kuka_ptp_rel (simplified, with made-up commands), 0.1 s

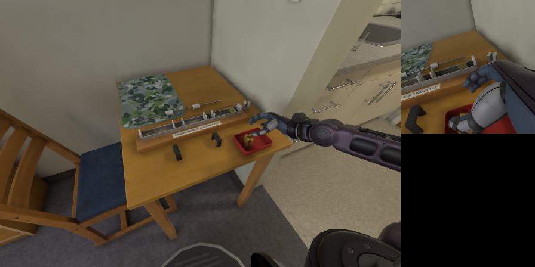R joints 67 96 -85 118 100 -12 50, 450 -299 828, 29 77 -58, 93 -37 -2, 49, tips 13 9 105, 20 70 106, 5 70 106, -8 34 53, -18 34 48. Torso joints 488. Base. Head -15 47. Camera 127 -23 1209, 66 -17 -73, -26 -97 0

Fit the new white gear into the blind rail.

PTP_REL {A1 0.96, A2 -0.56, A3 0.51, A4 0.62, A5 -11.31, A6 -3.04, A7 13.28}
GRIP(48.9)
